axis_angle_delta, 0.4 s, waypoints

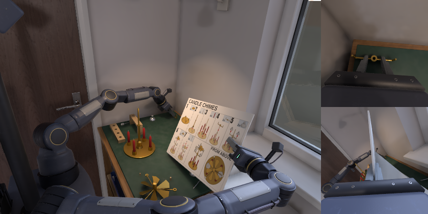R 646 -216 274, 18 98 1, 86 -16 -49, 3. L 784 456 34, 60 0 -80, 0 -100 0, 38. Base. Camera 133 -667 717, 40 80 -44, 90 -44 2

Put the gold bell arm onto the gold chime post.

right position: 0.0 0.0 0.1; rotation: 1.00 0.00 0.00 0.8; gripper: 0.0
left position: 0.0 0.1 0.1; gripper: 1.0
base: 0.0 0.0 0.0
